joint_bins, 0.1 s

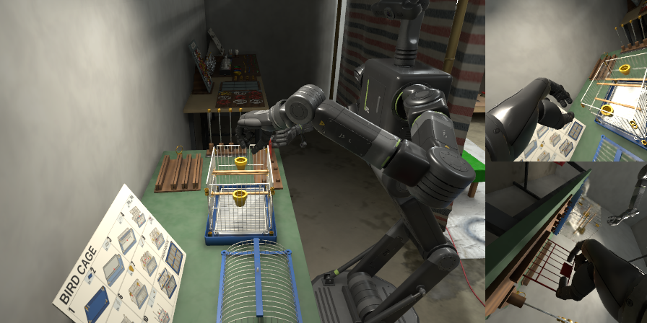R joints -31 45 16 95 -35 44 -11, 380 -409 92, 99 -1 -16, 1 100 0, 22, tips 16 21 107, 17 71 108, 6 45 63, -10 41 57, -21 41 52. L joints 67 71 -46 105 98 -57 -10, 491 284 378, 26 -22 -94, -72 61 -34, 15, tips 15 -32 124, 24 -62 125, 6 -62 125, -10 -40 66, -21 -40 59. Torso joints 380. Base. Camera 517 1133 752, 0 -90 -44, -100 2 -2

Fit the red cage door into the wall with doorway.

123 132 133 135 129 124 133 18 128 128 128 128 128 128 128 128 128 128 129 127 128 128 128 128 128 128 128 128 128 128 41 128 128 128 128 128 128 128 128 128 128 128 128 128 128 128 128 128 128 128
